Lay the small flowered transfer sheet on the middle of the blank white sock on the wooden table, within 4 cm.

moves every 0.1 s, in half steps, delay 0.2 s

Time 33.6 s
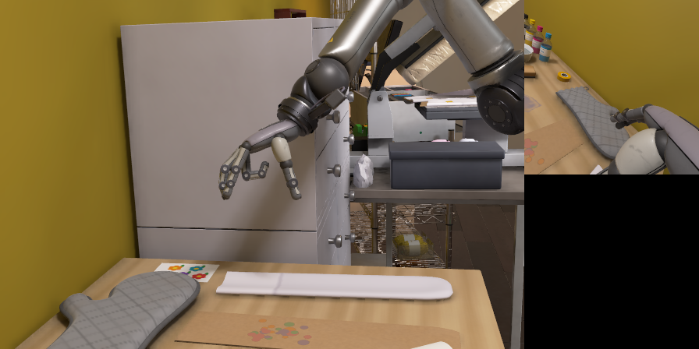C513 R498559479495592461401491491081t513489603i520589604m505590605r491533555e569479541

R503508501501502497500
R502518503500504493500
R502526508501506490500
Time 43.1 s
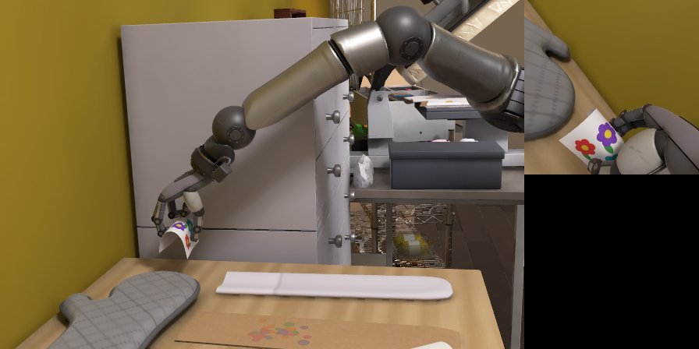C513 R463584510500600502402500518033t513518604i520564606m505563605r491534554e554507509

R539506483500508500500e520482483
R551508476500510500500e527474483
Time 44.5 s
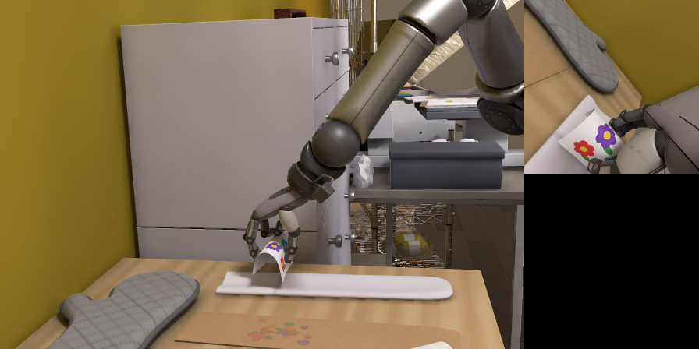C513 R504588492500600502404500527033t513518604i520564606m505563605r491534554e576490499

R576504482500488500500e530476507
R561504488499490498500e523482507
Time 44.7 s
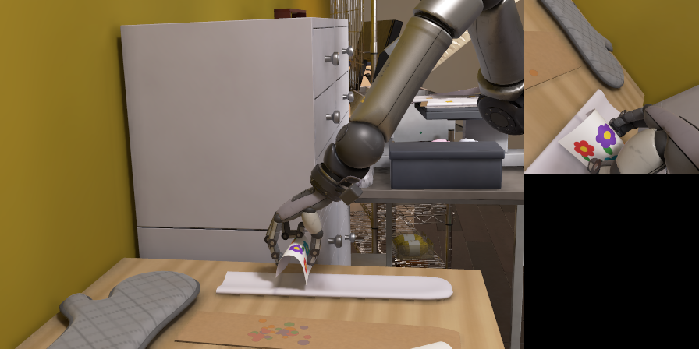C513 R512589489500600502403500524033t513518604i520564606m505563605r491534554e580487499

R544502492e518488506
R526500496e509494504
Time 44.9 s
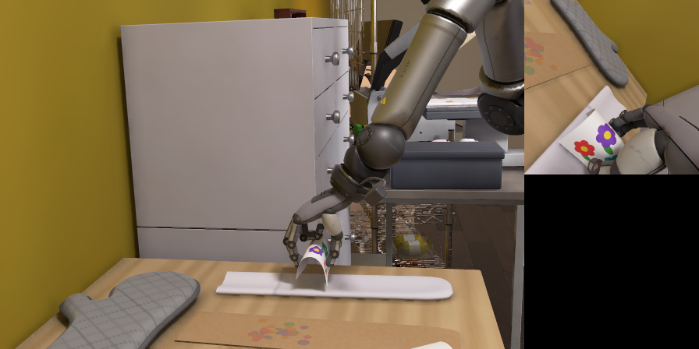C513 R518589488500600502402499521033t513518604i520564606m505563605r491534554e583485499

R512500500500498500500e504496502
R504500500e499498503
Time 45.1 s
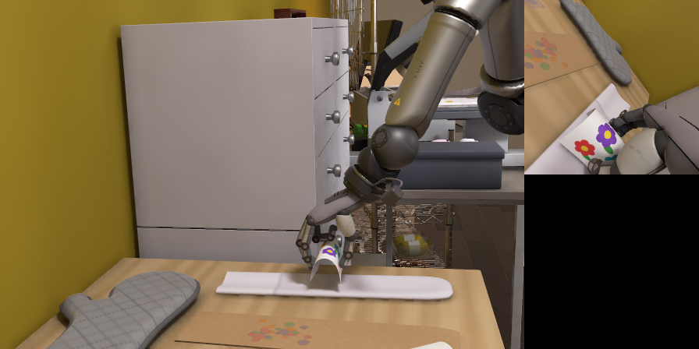C513 R523589487500600502402500518033t513518604i520564606m505563605r491534554e585484500

Re498500501
hold
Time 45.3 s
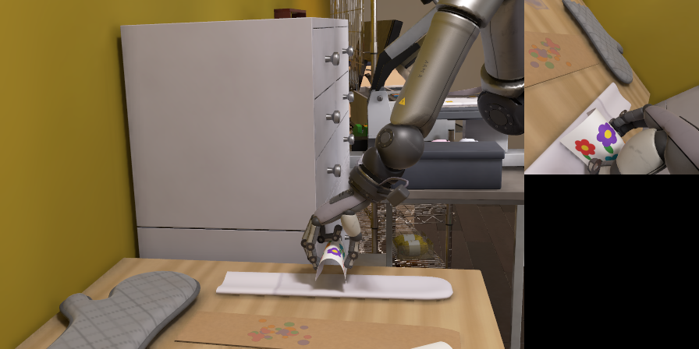C513 R524589487500600502402500518033t513518604i520564606m505563605r491534554e585484500

hold
hold
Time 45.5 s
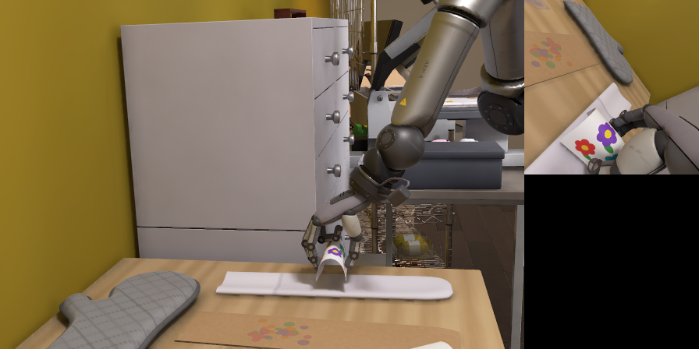C513 R524589487500600502402500517033t513518604i520564606m505563605r491534554e585483500

hold
R500498500
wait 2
R501508502500508500500e484504505
R501516502500516500500e470508509
R500522500500522500500e462512511
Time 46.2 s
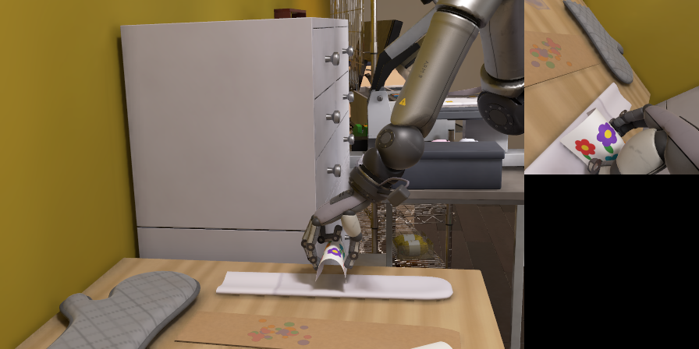C513 R524589487500600502402500517033t513518604i520564606m505563605r491534554e585483500

R500520500500522500500e468512508
R502514499500516500500e477510505
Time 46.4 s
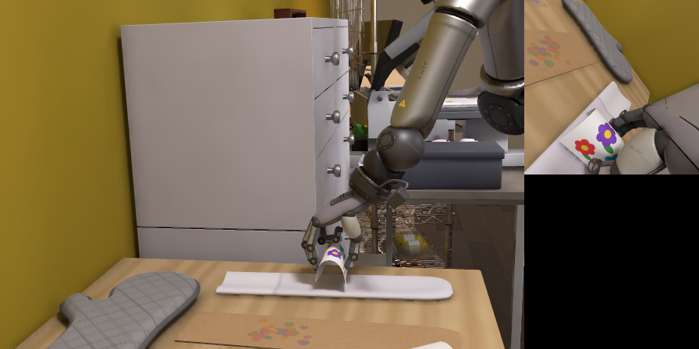C513 R524590487500600502402500521033t513518604i520564606m505563605r491534554e583484501

hold
hold
